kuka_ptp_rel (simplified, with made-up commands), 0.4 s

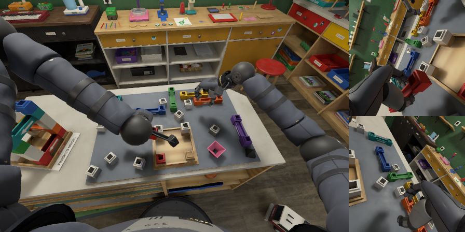R joints 52 32 -49 91 62 -69 -7, 593 -103 122, 0 1 -100, 65 76 0, 49, tips 15 15 125, 24 78 126, 7 79 126, -10 40 66, -22 39 59. L joints 109 26 -129 138 47 -87 105, 405 152 135, 4 37 -93, -99 12 0, 22, tips 15 -26 124, 24 -63 126, 6 -64 125, -10 -43 56, -22 -42 51. Torso joints 627. Base. Head 4 53. Camera 124 5 610, 60 4 -80, 7 -100 0

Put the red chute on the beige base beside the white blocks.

R: PTP_REL {A1 0.01, A2 -2.73, A3 0.56, A4 -7.89, A5 -16.13, A6 1.79, A7 20.98}
L: PTP_REL {A1 -5.92, A2 12.00, A3 3.19, A4 2.78, A5 -16.38, A6 14.00, A7 -28.51}
L: GRIP(7.5)
SET_torso({t1 1.1})
